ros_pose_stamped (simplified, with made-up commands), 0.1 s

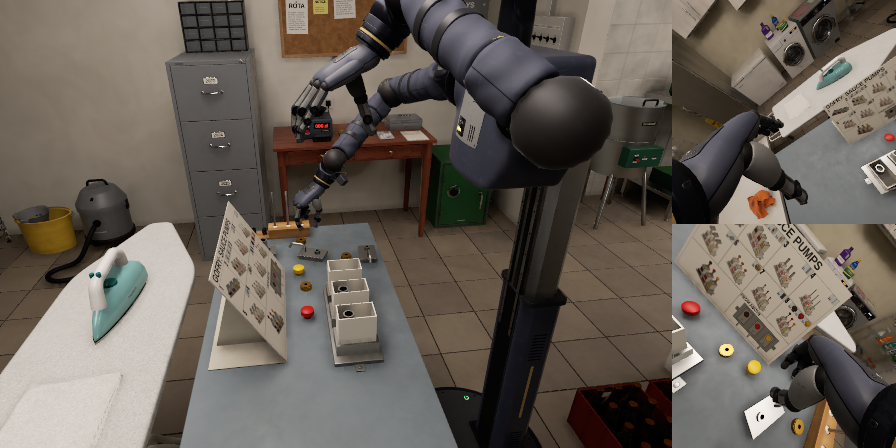R 480 -320 161, -1 0 -100, 96 28 0, 19, tips 15 23 125, 15 71 125, 7 43 74, -10 40 66, -21 39 59. L 441 218 611, 0 0 -100, -100 0 0, 96, tips 15 12 123, 21 -106 124, 4 -106 125, -13 -107 122, -28 -104 102. Base. Camera 514 927 807, -9 -88 -46, -99 11 -2
right_pose: {position: {x: 0.4803, y: -0.3197, z: 0.1612}, orientation: {x: -0.598, y: -0.801, z: 0.000, w: 0.003}}
right_gripper: {position: 0.0189}
right_thumb: {thumb_x: 0.0151, thumb_y: 0.0231, thumb_z: 0.1246}
right_index: {index_x: 0.0150, index_y: 0.0708, index_z: 0.1255}
right_middle: {middle_x: 0.0067, middle_y: 0.0431, middle_z: 0.0739}
right_ring: {ring_x: -0.0097, ring_y: 0.0402, ring_z: 0.0663}
right_little: {little_x: -0.0215, little_y: 0.0393, little_z: 0.0592}
left_pose: {position: {x: 0.4406, y: 0.2179, z: 0.6115}, orientation: {x: 0.707, y: -0.707, z: 0.000, w: 0.000}}
left_gripper: {position: 0.0960}
left_thumb: {thumb_x: 0.0151, thumb_y: 0.0120, thumb_z: 0.1231}
left_index: {index_x: 0.0211, index_y: -0.1057, index_z: 0.1242}
left_middle: {middle_x: 0.0040, middle_y: -0.1062, middle_z: 0.1253}
left_ring: {ring_x: -0.0125, ring_y: -0.1069, ring_z: 0.1215}
left_little: {little_x: -0.0281, little_y: -0.1044, little_z: 0.1022}
base: {forward: 0.0000, left: 0.0000, turn_left: 0.000}

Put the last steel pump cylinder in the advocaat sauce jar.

right_pose: {position: {x: 0.5234, y: -0.3526, z: 0.1507}, orientation: {x: -0.600, y: -0.800, z: 0.001, w: 0.002}}
right_gripper: {position: 0.0187}
right_thumb: {thumb_x: 0.0156, thumb_y: 0.0236, thumb_z: 0.1240}
right_index: {index_x: 0.0154, index_y: 0.0700, index_z: 0.1250}
right_middle: {middle_x: 0.0066, middle_y: 0.0432, middle_z: 0.0741}
right_ring: {ring_x: -0.0097, ring_y: 0.0402, ring_z: 0.0665}
right_little: {little_x: -0.0213, little_y: 0.0393, little_z: 0.0592}
left_pose: {position: {x: 0.4414, y: 0.2182, z: 0.6112}, orientation: {x: 0.707, y: -0.707, z: 0.000, w: 0.000}}
base: {forward: 0.0001, left: 0.0000, turn_left: 0.000}
